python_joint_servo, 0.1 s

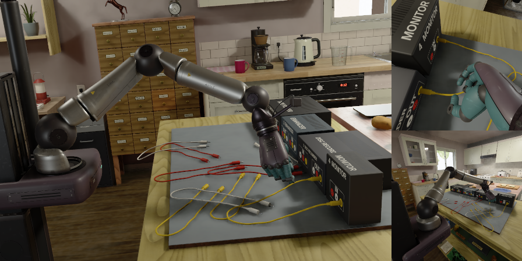R joints -22 60 -51 69 28 48 92, 719 -106 68, 43 22 -88, -17 -93 -32, 12, tips 18 28 106, 18 66 107, 6 44 74, -10 40 66, -21 38 58. Torso joints 707. Base. Camera 437 -1214 547, 2 96 -28, 100 -4 -8
arm.servo_j([-0.386, 1.054, -0.896, 1.198, 0.493, 0.842, 1.608])
arm.gripper.move(0.012)
arm.move_thumb(0.018, 0.028, 0.106)
arm.move_index(0.018, 0.066, 0.107)
arm.move_middle(0.006, 0.044, 0.074)
arm.move_ring(-0.010, 0.040, 0.066)
arm.move_little(-0.021, 0.038, 0.058)
torso.move(0.707)
base.move(0.000, 0.000, 0.000)

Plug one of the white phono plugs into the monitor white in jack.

arm.servo_j([-0.492, 1.079, -1.014, 1.302, 0.445, 0.872, 1.785])
arm.move_little(-0.021, 0.039, 0.059)
